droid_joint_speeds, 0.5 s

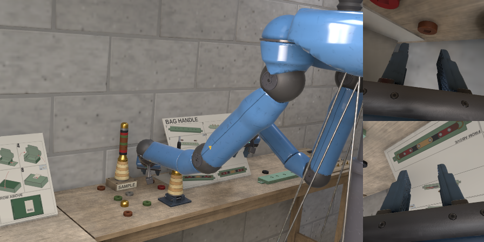R joints 3 7 117 -15 -90 22, 558 -302 128, 51 -29 -81, 50 86 0, 43. L joints -5 35 52 43 -54 -61, 747 36 55, 51 -60 -62, 76 64 0, 45. Torso joints 617. Base. Camera -514 1198 622, 68 -71 -20, -71 -70 8

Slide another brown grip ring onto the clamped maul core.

[0.00, 0.00, 0.00, 0.00, 0.00, 0.00, 0.54, -0.03, 0.18, -0.54, 0.20, 0.27, -0.31, 0.53, 0.000, 0.000, 0.000, 0.000]
